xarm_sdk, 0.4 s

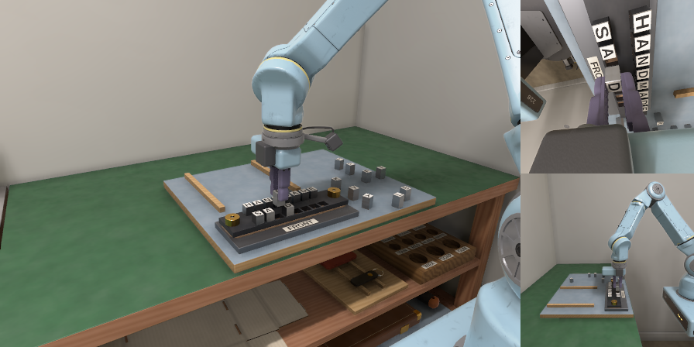R 454 69 93, 0 0 -100, 100 -3 0, 15. Camera -37 391 363, 81 -46 -37, -50 -87 0
arm.set_servo_cartesian([454.4, 68.8, 93.1, 179.9, 0.0, 88.3])
arm.set_gripper_position(176)

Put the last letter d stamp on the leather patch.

arm.set_servo_cartesian([453.5, 71.2, 92.3, 179.9, 0.1, 89.7])
arm.set_gripper_position(108)
